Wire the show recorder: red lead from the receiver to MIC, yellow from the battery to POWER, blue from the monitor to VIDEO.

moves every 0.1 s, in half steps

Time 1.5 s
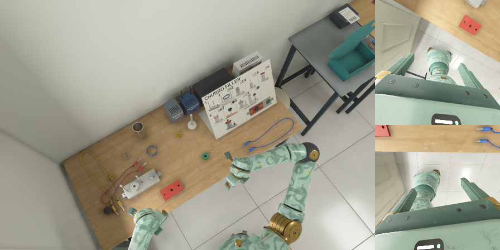C568 R536850323501600499570500571110e605807340 L449833272500600500571500570110e432791202

hold
R501496498 L501496498
R501486498e499496502 L501486498e508480496
R501474498e500486500 L502472497e513464492
R502464497e501472498 L504460498502500501500e516452492
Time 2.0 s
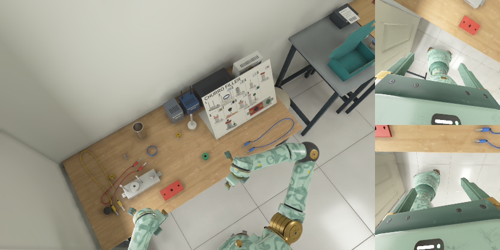C568 R536847323500600499570500571110e605805340 L449830271500600500571500570110e434787201

R502454497502500501500e501462496 L504454498e517448493
R501444498e500456493 L501446498e519442494
R501442498e500454493 L500442497e518446496
R501448498e500456493 L501448498e515448496
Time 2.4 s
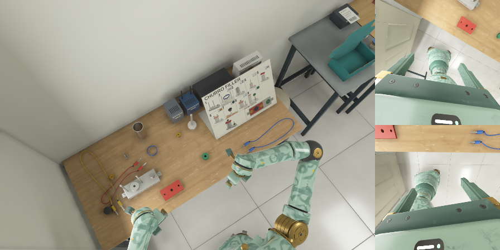C568 R536836323500600500570500571110e605796339 L449819271500600500571500570110e438776200

R500452500e500456493 L501452498e514452498
R500454500e500454493 L500454500e514452498
R501458498e502458494 L500458500e511454498
R500454500e502456494 L500456500e511454498
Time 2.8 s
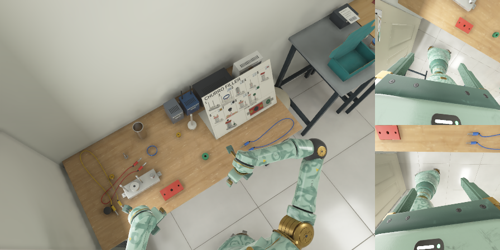C568 R537826323500600500570500571110e605787337 L449810271500600500571500570110e441766199

R500454500e500454493 L500454500e511454498
R500458500e502456494 L500456500e510456497
R500456500e501458496 L501456498e508456499
R500456500e501456496 L500456500e508456499
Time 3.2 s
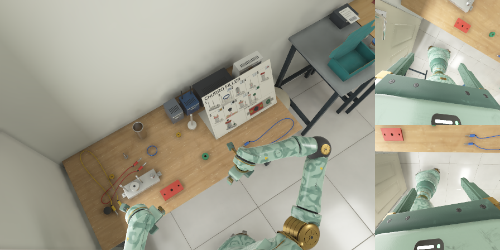C568 R536817323500600500570500571110e605778336 L449800271500600500571500571110e443756199

R500452500e499454494 L500454500e510454500
R501456498e499456494 L500456500e507458500
R501458498e501458496 L498458499e507458500
R500460500500500500500e500458497 L498458499e507458500
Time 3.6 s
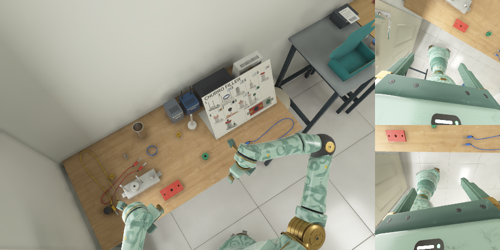C568 R536807323500600500570500571110e606768335 L449791271500600500571500570110e445747199

R500462500e500460497 L500462500e504460501
R500470500e500464497 L500470500e502464501
R500480500e500476500 L500482500500500500500e500476500
hold
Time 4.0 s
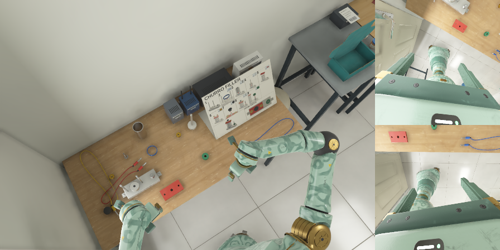C568 R536801323500600500570500571110e606761335 L449785271500600500571500570110e445740199

R500498500
hold
R500498500500500500500 L500496500500500500500
R501498498
